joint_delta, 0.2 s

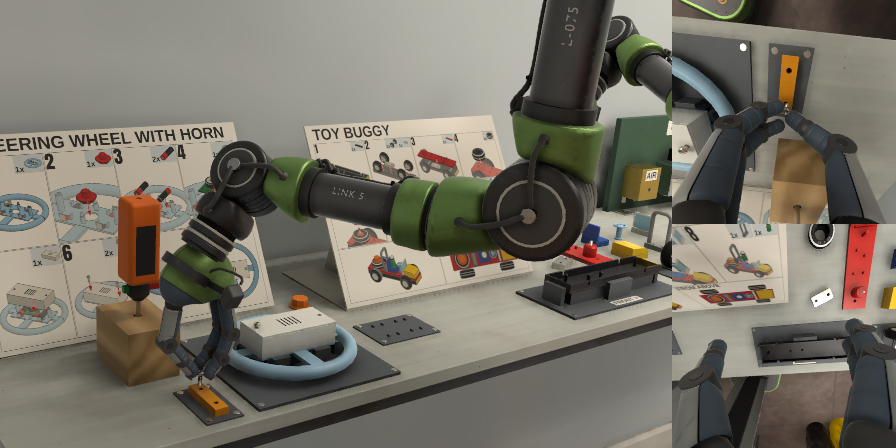R joints 0 24 84 43 -108 84, 618 -139 193, 14 5 -99, 30 -95 0, 126, tips 0 -75 146, 12 74 147, -12 74 147. L joints 47 -5 96 -33 -73 -115, 302 535 38, 2 -4 -100, -30 95 -5, 0, tips 0 10 146, 12 -9 148, -12 -6 146. Torso joints 735. Base. Camera -691 721 524, 90 -32 -28, -31 -95 7

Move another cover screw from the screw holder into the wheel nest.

L498497540505468481500t500497499i500505498m500500500
